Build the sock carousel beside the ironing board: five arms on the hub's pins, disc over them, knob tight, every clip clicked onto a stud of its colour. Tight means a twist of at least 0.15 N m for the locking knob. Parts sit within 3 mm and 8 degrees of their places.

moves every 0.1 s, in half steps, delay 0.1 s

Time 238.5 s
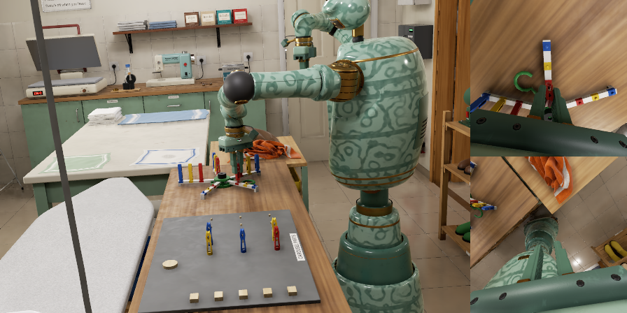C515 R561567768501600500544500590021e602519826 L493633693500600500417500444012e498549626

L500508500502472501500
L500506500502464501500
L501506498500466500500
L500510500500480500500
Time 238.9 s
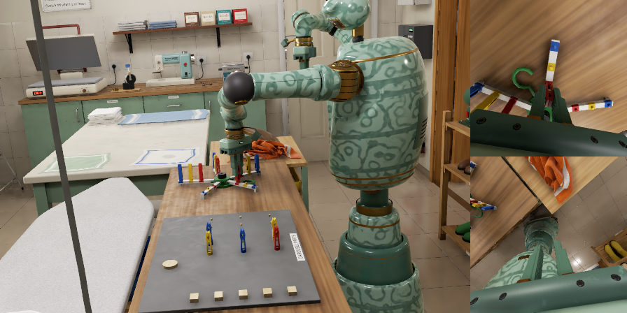C515 R561567768501600500544500590021e602519826 L493634693500600500433500426012e498550626

L500514500
L501518498
L501522498500500500500
L501522498
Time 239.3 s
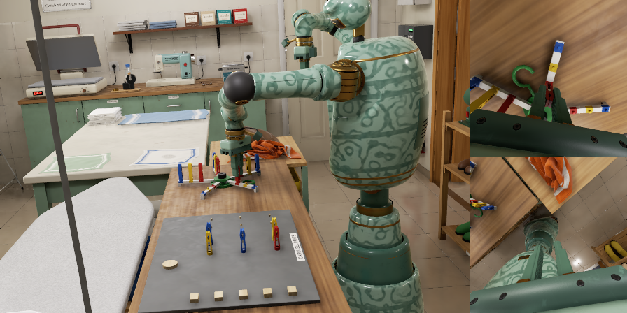C515 R561567768501600500544500590021e602519826 L493635693500600500435500424012e498550627

hold
L501514498
L501504498
L501496498
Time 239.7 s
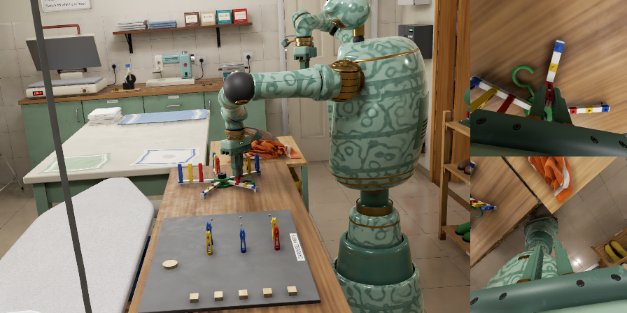C515 R561567768501600500544500590021e602519826 L493635693500600500436500424012e498550627

L501492498
L500490500
hold
hold
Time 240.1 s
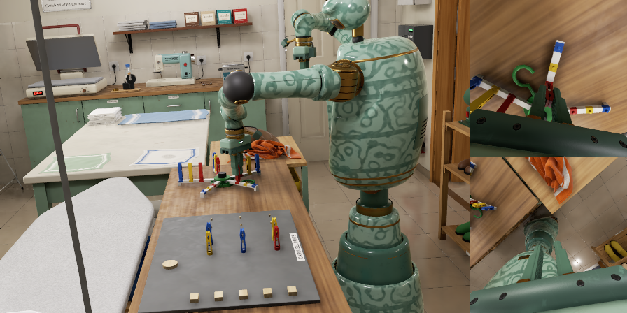C515 R561567768501600500544500590021e602519826 L493634693500600500435500424012e498549627

hold
L502502501
L503506499
hold
hold
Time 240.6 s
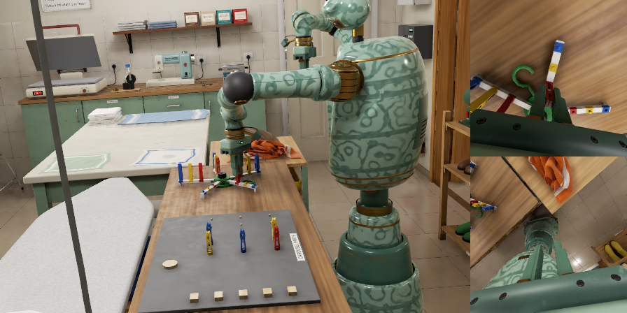C515 R561567768501600500544500590021e602519826 L493635693500600500435500424012e498550626

hold
L500498500500500500521
hold
hold
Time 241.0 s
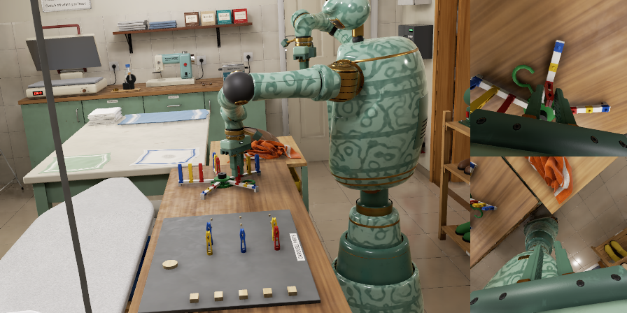C515 R561567768501600500544500590021e602519826 L493634693500600500435501424033e498550626

hold
L500494500
L500484500
L501466498
L503444499e506462494
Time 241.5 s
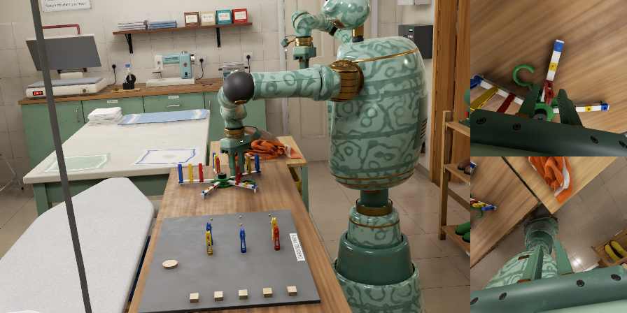C515 R560567768501600500544500590021e602519826 L493632693500600500435500424033e499548625

L504428483500504500500
L506418454500510500500
L509430420498516499500
L512450393498520499500
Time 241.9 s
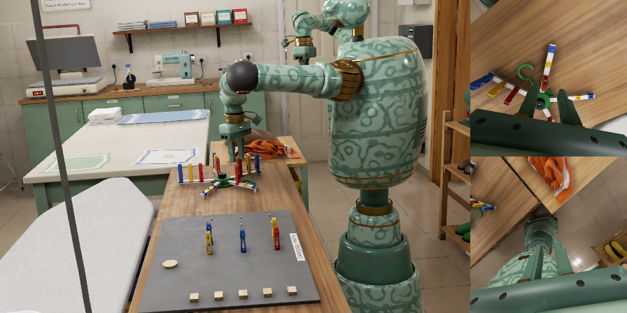C515 R561567768501600500544500590021e602519827 L494616686499600501432500427033e505540614

L516472379498524499500
L518486376498526499500
L519496374497526498500
L520500373497526498500
